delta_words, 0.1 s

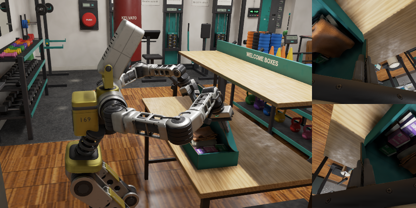R 328 539 1215, 45 86 23, -81 28 52, 2. L 242 541 1608, 50 86 -2, 51 -28 81, 2. Base. Camera 750, 1 33 94, 100 -2 0

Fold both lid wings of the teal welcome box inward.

R left 1 up 1 away 4 tipaway 2 cw 7 tipleft 2 close 2 L right 1 up 1 near 4 tipnear 3 ccw 6 tipleft 1 close 2 B500500500
